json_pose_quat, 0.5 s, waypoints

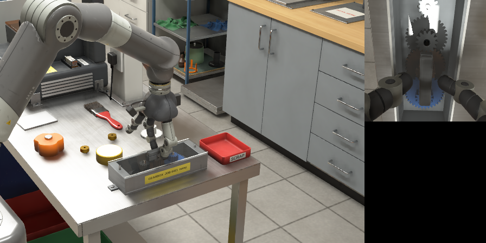R 634 94 89, 0 0 -100, 8 100 0, 33, tips 0 -29 176, 30 122 159, 0 27 178, -30 125 157. Camera -233 -1142 919, 55 71 -44, 80 -60 2
{"arm": {"position": [0.634, 0.094, 0.089], "rotation": [0.001, -0.038, -0.999, -0.002], "gripper": 0.033, "thumb": [0.000, -0.029, 0.176], "index": [0.030, 0.122, 0.159], "middle": [0.000, 0.027, 0.178], "ring": [-0.030, 0.125, 0.157]}}

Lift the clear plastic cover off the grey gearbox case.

{"arm": {"gripper": 0.019, "thumb": [0.000, -0.022, 0.176], "index": [0.030, 0.125, 0.156], "middle": [0.000, 0.018, 0.178], "ring": [-0.030, 0.124, 0.157]}}
